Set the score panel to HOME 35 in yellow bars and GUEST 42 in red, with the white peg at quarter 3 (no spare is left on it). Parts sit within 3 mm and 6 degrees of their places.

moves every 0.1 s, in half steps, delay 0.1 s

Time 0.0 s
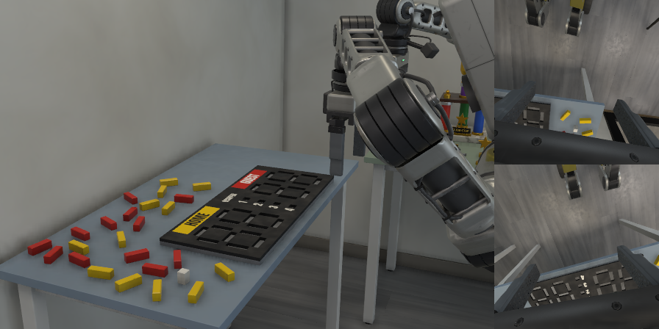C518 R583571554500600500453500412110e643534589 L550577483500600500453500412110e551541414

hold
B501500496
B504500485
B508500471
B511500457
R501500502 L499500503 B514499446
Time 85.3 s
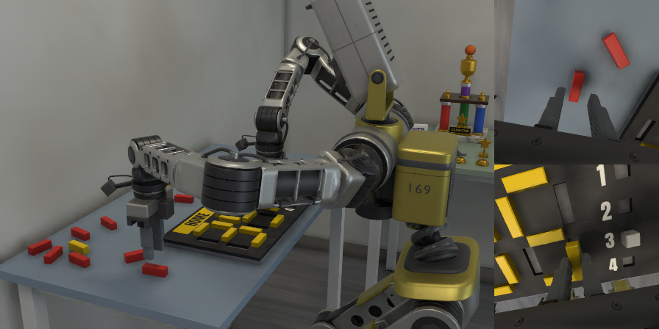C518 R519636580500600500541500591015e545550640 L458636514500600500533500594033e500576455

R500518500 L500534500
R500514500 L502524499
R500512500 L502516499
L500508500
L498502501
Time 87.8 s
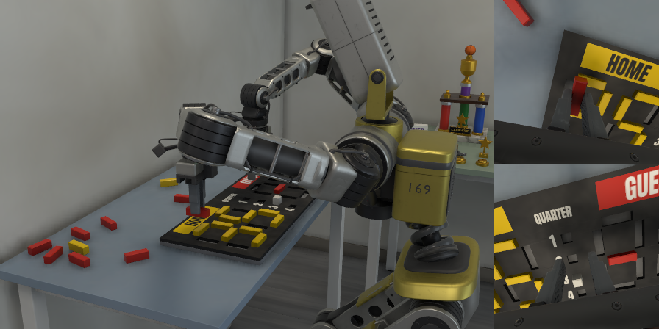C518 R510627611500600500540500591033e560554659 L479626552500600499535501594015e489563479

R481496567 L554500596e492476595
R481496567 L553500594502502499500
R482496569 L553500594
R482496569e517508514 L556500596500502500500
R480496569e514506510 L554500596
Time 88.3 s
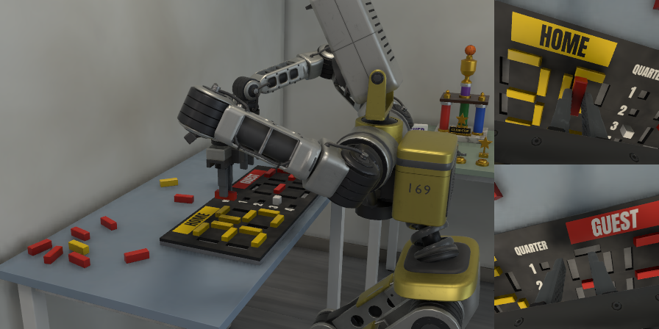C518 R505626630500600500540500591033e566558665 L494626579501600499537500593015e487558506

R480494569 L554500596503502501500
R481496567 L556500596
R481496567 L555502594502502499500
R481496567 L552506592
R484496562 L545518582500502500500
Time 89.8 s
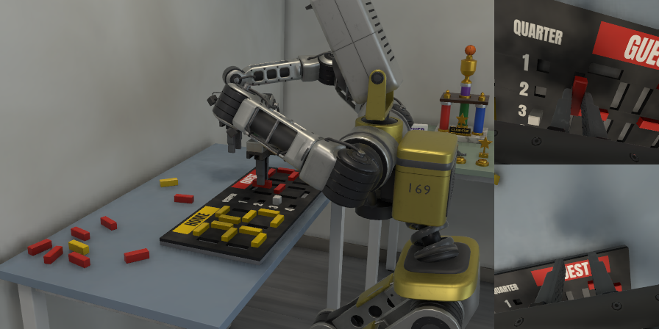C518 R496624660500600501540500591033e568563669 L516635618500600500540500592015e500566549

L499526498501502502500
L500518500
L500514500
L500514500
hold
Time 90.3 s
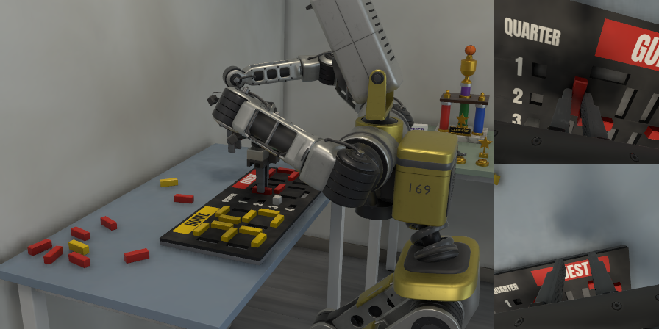C518 R497624660500600501540500591033e568563668 L516640618499600501541500591015e500568550

hold
L500502500500500500518
hold
hold
hold
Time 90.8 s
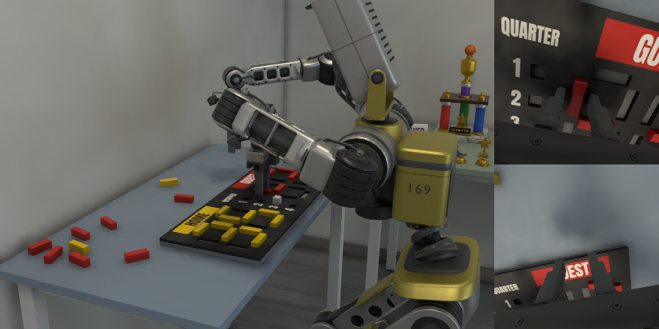C518 R496624660500600501540500591033e568563668 L516641618499600500541500591033e500568550

R499500498 L500496500
R493500492 L500476500
R486502481500498500500 L496454495500498500500
R479504473500496500500 L478448476500494500500
R475504466500496500500 L457454451500488500500
R471504461500496500500 L445470432500482500500
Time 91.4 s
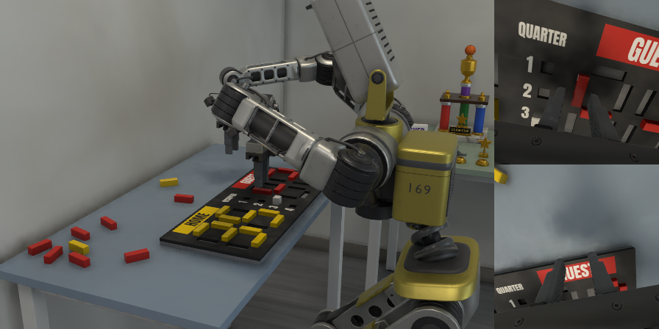C518 R494624657500600501539500592033e565563667 L514633616499600500539500592033e499564547

R468504460 L437484421498480501500e466474420
R468504460500498500500 L432494419497478499500
R468504460500496500500 L432498419499476498500
R468506460500496500500e466496471 L432502419500476500500
R470506459500496500500 L432500419500476500500
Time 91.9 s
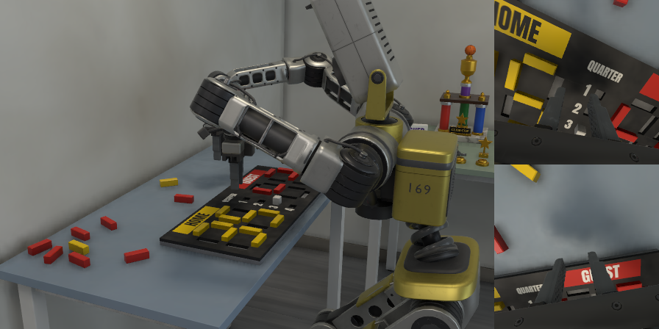C518 R485625646500600501536499593033e555563661 L497629595500600500520500598033e490559524

R470504459 L432500419498478501500
R468504460498496501500 L434500418498478501500
R468504460 L434500418500476500500
R470504459501496502500 L432500419500476500500
R470506459 L432500417498478501500e503506432
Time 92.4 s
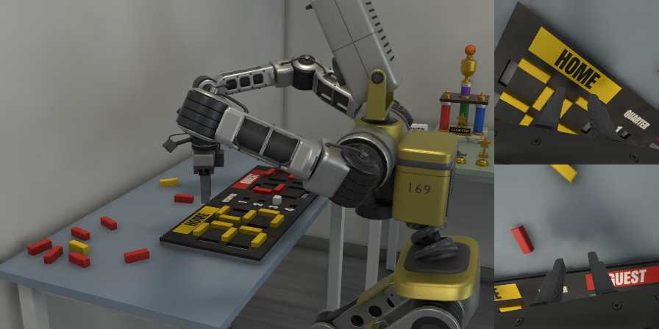C518 R477626634500600500533500594033e546564652 L478629572500600501497499600033e486560501

R468506460500496500500 L432500419498478501500e507504437
R468506460 L432500419500476500500
R470508459500496500500 L432500419500476500500
R471510461500496500500 L432502419500478500500
R471512463500496500500 L435502420500478500500
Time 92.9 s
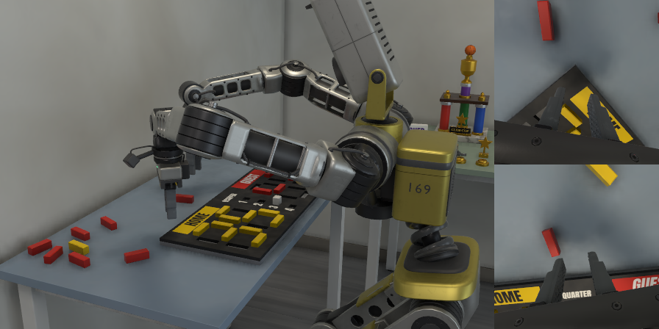C518 R469628624500600500530500595033e537567642 L462629551500600500477500597033e488563483

R473518469 L442510428498476501500
R479520475501496502500 L450516440498476501500
R487520485 L466522460500482500500
R493516492 L483524478500488500500
L493514492498492501500
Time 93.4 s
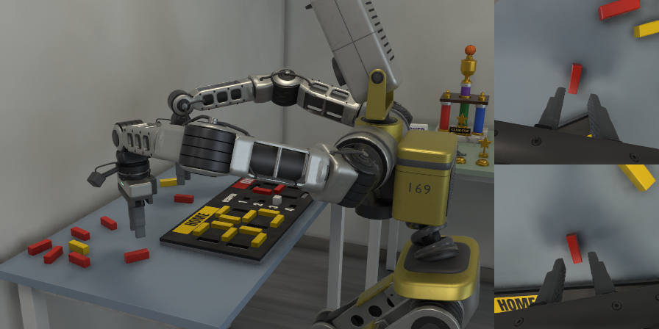C518 R462633615500600501527500596033e532571634 L446632531500600500456500590033e490568474

L497504499
hold
hold
R500520500499498498500 L503520501e500502500
R502538499 L503536501502500499500e498506501
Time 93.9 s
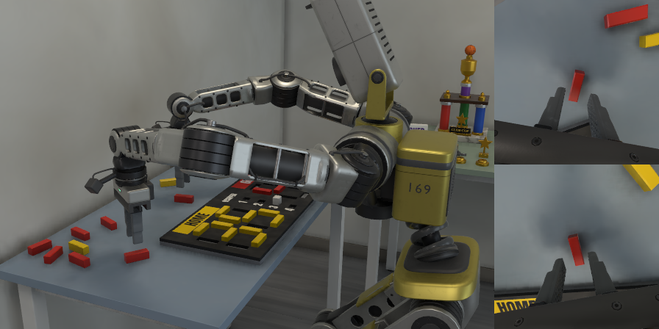C518 R462634615500600500526500596033e531572634 L445635530500600500453500588033e489568474

R502542499 L502540499
R500534500 L502534499
R500526500 L500524500
R500518500 L500516500
L500508500e499510496
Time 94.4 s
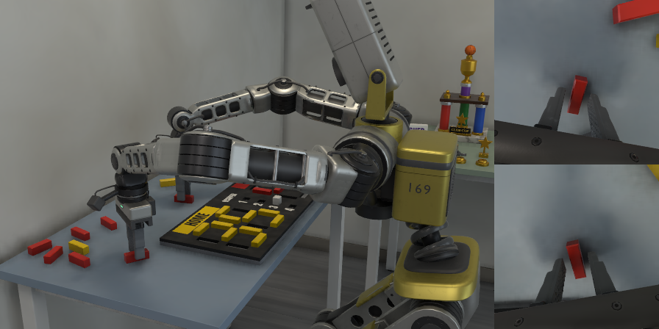C518 R462643614500600500526500597033e530577634 L445643530500600500453500588033e488571475

hold
hold
hold
R500500500498500501467 L500500500500500500467
hold
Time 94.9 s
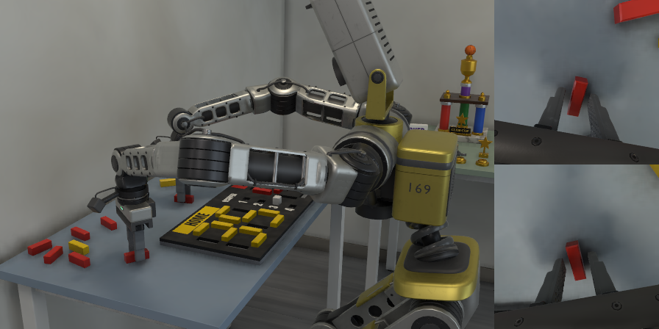C518 R462644614500600500526500597030e530577634 L445644530500600500453500588033e488572474

hold
hold
L498498501
R500496500 L498492501
R500488500 L501482502
R500472500 L506458505500504500500
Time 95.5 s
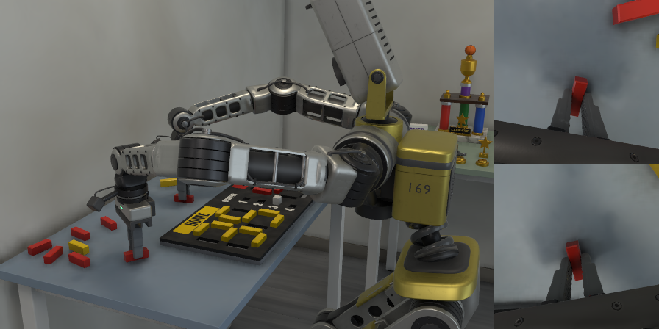C518 R462644614500600499526500597015e531577635 L445643530500600501453500588015e488572475

R501458502 L512436511500508500500
R507450508 L529432531500510500500
R514448519 L550442551500512500500
R522454529 L563462566498514501500
R529462537 L568482575500514500500
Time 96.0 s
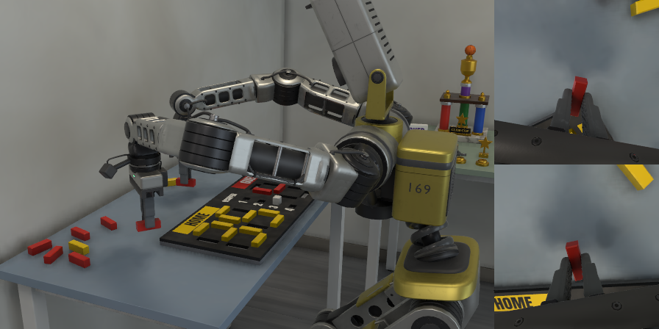C518 R464633616500600500526500597015e533571637 L451629537500600501459499591015e490566476

R533474544 L570494576500514500500e494478546
R534482548 L570498576500514500500e495478550
R537488549e536480539 L570500576500514500500e494482554
R537492549 L570500576501514497500e494484561
R537494549 L572500576501514497500
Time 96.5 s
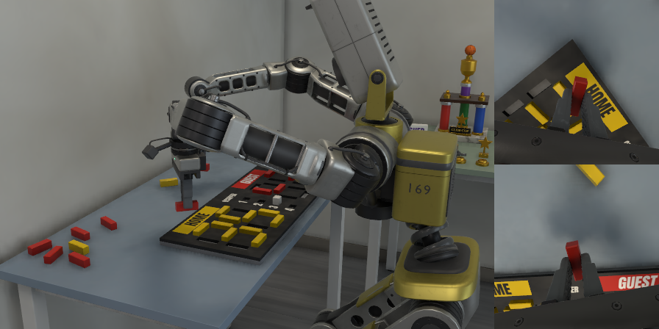C518 R474626630500600499526501597015e542565648 L472626560499600500474500596015e488560489

R537498549 L572500576500514500500
R539498549 L570502576500514500500
R539496549 L570500576502514499500
R537496549502500499500 L570498576502512499500
R537498549 L570500576500512500500
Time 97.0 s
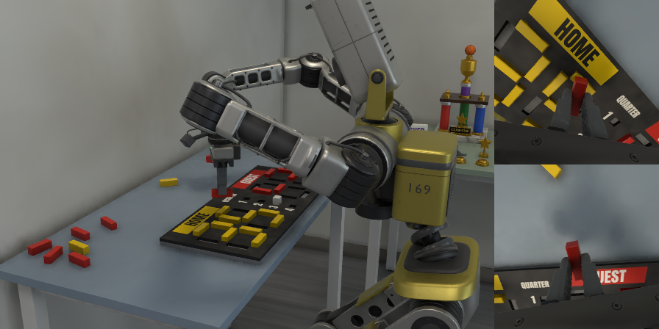C518 R484625644500600499526501597015e553563659 L492626581500600500487500599015e488557508

R537498549 L570502576500514500500
R537498549 L570502574500514500500
R535498543 L563506566502514499500
R529498537 L554512556502514499500
R522498529 L536520539500512500500
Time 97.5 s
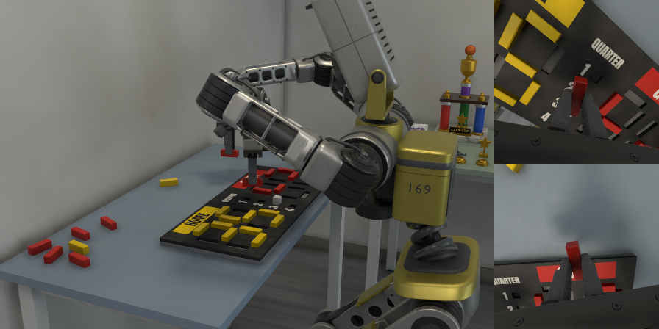C518 R493624656500600500526500597015e564564667 L509627600500600500498500600015e493557531

R514498519 L519522521500508500500
R507498508 L507514508
hold
hold
hold
B500500496
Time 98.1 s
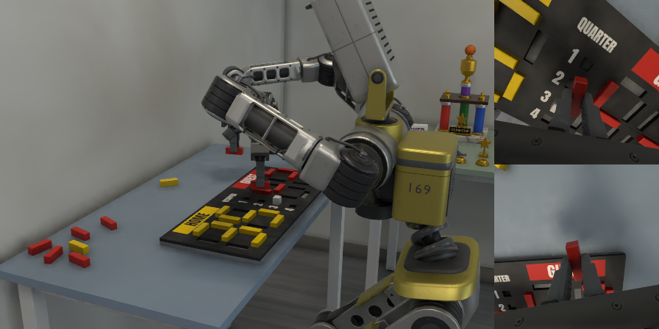C518 R496624660500600500526500597015e568564669 L514631605500600500504500600015e496559538

B500500484
B500500468
R501502504 L501500502500502500500 B500500453
R503502503 B500500441
R503500501 B500500435
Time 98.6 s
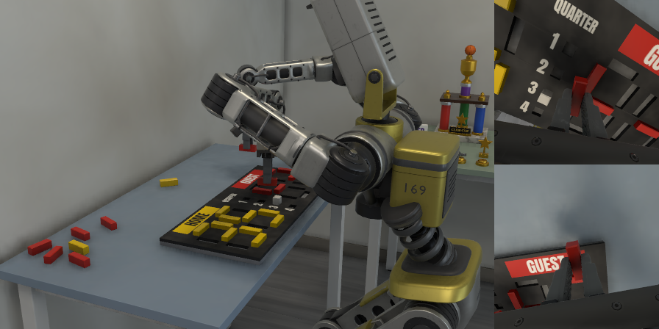C518 R509624670500600500536500593015e578564670 L521631613500600500516500599015e495559546

B500500434
B500500438
B500500447
B500500460
B500500476
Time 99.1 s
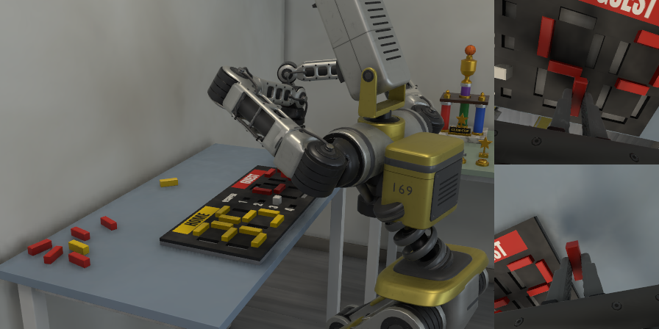C518 R539624685500600500557500582015e607564669 L537631627500600500539500592015e497559568

R497500499
R496500499
R497500499
hold
hold
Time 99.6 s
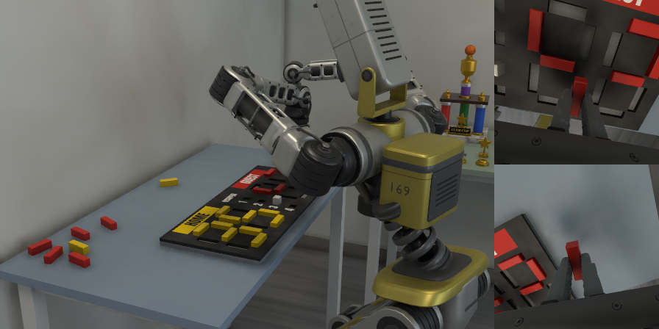C518 R542624686500600500559500581015e612564668 L539631628500600500541500591015e497559572

L499500498
hold
hold
L504512499
L508526498501498502500
L508534498
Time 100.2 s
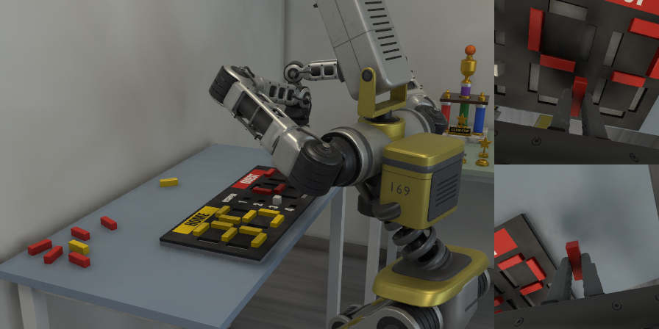C518 R542624686500600500559500581015e612564668 L539631628500600500541500591015e497560572

L504532499
L502526499
L500520500
L500516500
L500512500
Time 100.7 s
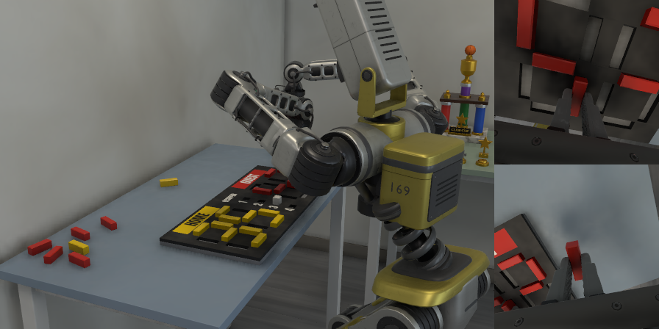C518 R542624686500600500559500581015e612564668 L540640628499600500540500592015e498563574

hold
L500502500
hold
hold
L500500500500500500518
hold
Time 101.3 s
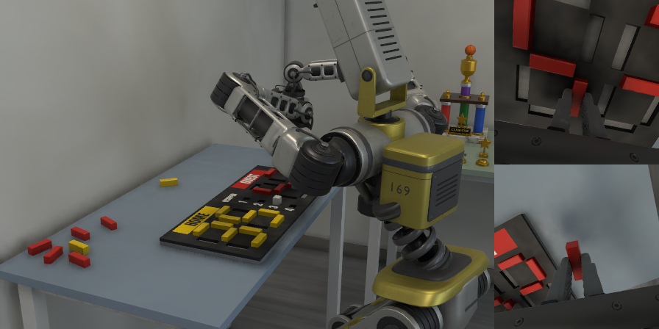C518 R542624686500600500559500581015e612564668 L540641628499600500540500592017e498563575

hold
hold
L500488500
L500466500
L484452495
L459450482500504500500
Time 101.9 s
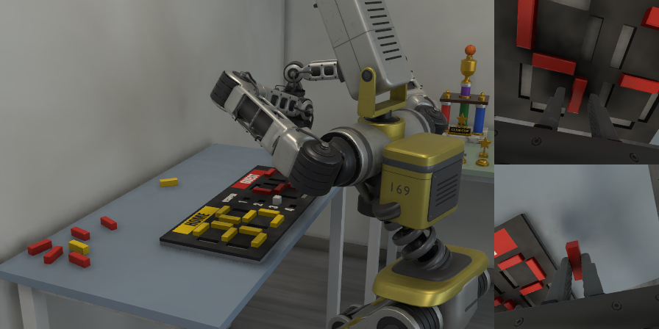C518 R542624686500600500559500581015e612564668 L540638628499600500540500592033e498562574

L434460471500506500500
L415476464500508500500
L406490461500508500500
L405498459500508500500
L406500461500508500500
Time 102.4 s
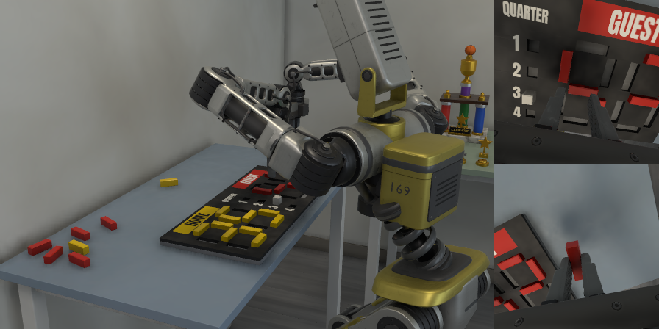C518 R542624686500600500559500581015e612564668 L524629621499600501545499590033e485558559

L406500461498510501500
L405500459498510501500
L407500458500508500500
L408500460500508500500e476510436
L406500461498508501500
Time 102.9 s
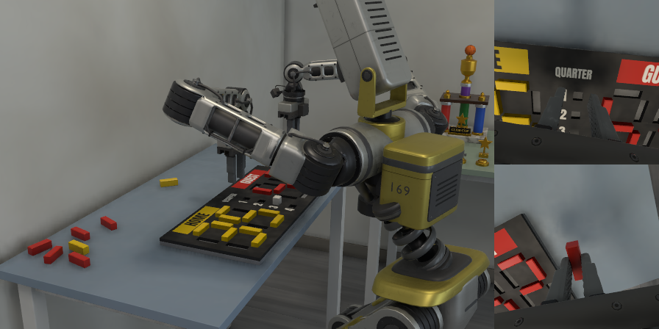C518 R542624686500600500559500581015e612564668 L496629608500600501553499585033e474562540

L406500461498508501500
L405500459500508500500
L405500459500510500500
L406500461501510502500
L406500461501508502500
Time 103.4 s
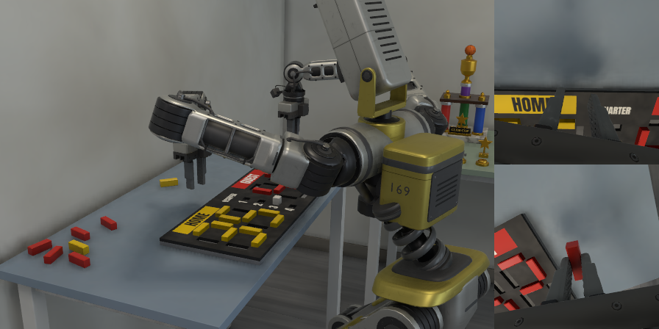C518 R542624686500600500559500581015e612564668 L470629596500600501560499580033e469567524

L406500461500508500500e496508474
L405500459498508501500
L406500461498508501500
L406502461500510500500
L406502461501510502500
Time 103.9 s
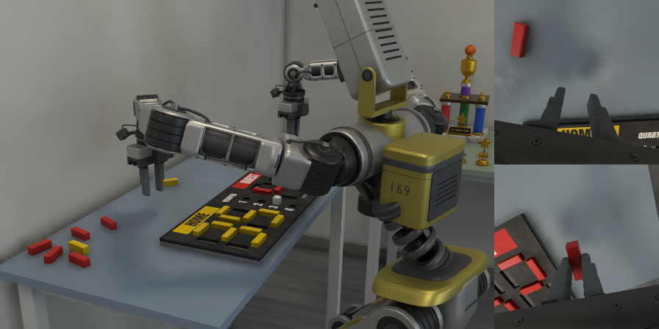C518 R542624686500600500559500581015e612564668 L446629586500600500565500576033e468571517

L413506463501508502500
L425512467500508500500
L442518475500508500500
L464524486499508503500
L484520495
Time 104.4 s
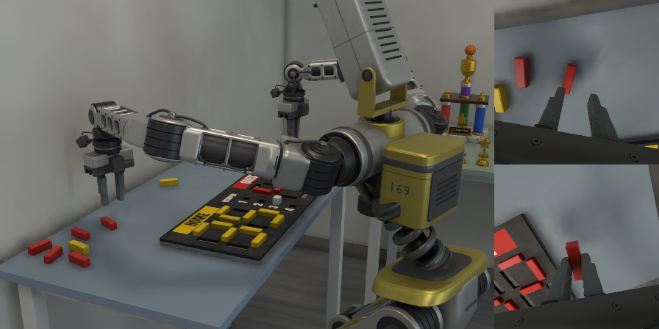C518 R542624686500600500559500581015e612564668 L423631576501600500571499570033e467575519

hold
L499502498500500500500
hold
hold
L502520499
